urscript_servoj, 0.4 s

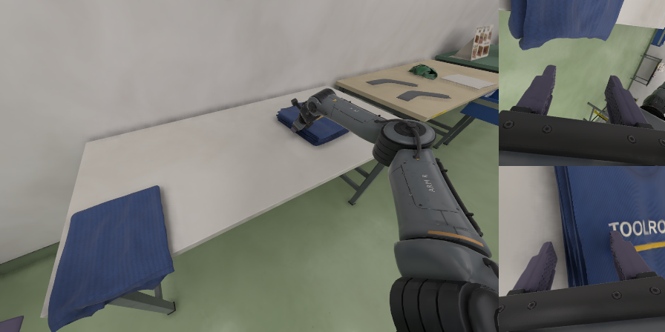R joints 109 65 -119 53 -49 -12 -104, 607 -774 851, 47 -51 -72, -13 -85 51, 70. L joints 115 55 -116 83 -67 65 -66, 502 266 907, -20 -76 -62, -16 -59 79, 65. Torso joints 198. Base. Head -43 46. Camera 219 -56 1333, 51 -48 -72, -68 -73 0
servoj([1.8956, 1.1419, -2.0706, 0.9330, -0.8637, -0.2145, -1.8107]) # right
rq_move(65) # right
servoj([1.9991, 0.9641, -2.0242, 1.4513, -1.1758, 1.1259, -1.1602]) # left
rq_move(79) # left
set_torso([0.198])
set_base([0.000, 0.000, 0.0000])
set_head([-0.7499, 0.8004])

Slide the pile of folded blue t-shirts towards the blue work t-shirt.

servoj([1.9058, 1.1669, -2.0609, 1.0027, -0.8917, -0.2418, -1.7782]) # right
rq_move(69) # right
servoj([2.0046, 0.9664, -2.0301, 1.4517, -1.1818, 1.1280, -1.1666]) # left
set_base([0.000, 0.000, -0.0001])
